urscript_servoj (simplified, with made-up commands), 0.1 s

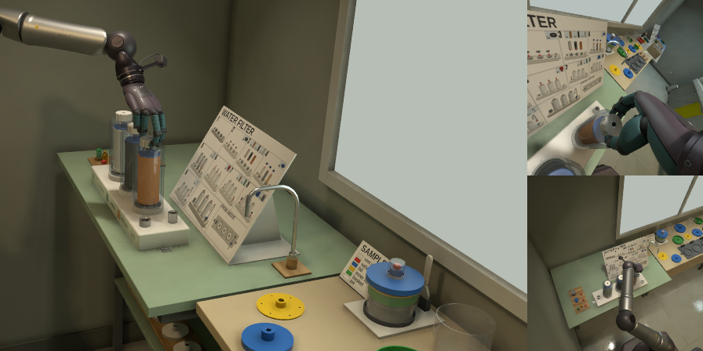R joints -43 49 -78 83 21 60 51, 591 -110 233, 0 1 -100, 25 -97 -1, 33, tips 14 21 124, 24 70 125, 6 69 125, -10 41 57, -22 41 52. Torso joints 626. Base. Camera 91 -1597 744, 46 82 -35, 89 -46 8
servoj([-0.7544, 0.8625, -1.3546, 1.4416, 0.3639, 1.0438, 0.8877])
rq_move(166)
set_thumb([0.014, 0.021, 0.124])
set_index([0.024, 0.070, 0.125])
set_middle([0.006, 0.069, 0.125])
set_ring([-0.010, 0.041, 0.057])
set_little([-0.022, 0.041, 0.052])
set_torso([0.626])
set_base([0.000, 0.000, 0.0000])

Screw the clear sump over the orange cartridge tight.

servoj([-0.6341, 1.0356, -1.4046, 1.1878, 0.3939, 1.4583, 1.3127])
rq_move(205)
set_thumb([0.017, 0.033, 0.122])
set_index([0.023, 0.063, 0.124])
set_middle([0.006, 0.063, 0.124])
set_ring([-0.010, 0.042, 0.056])
set_little([-0.021, 0.040, 0.052])
set_base([0.000, 0.000, 0.0004])
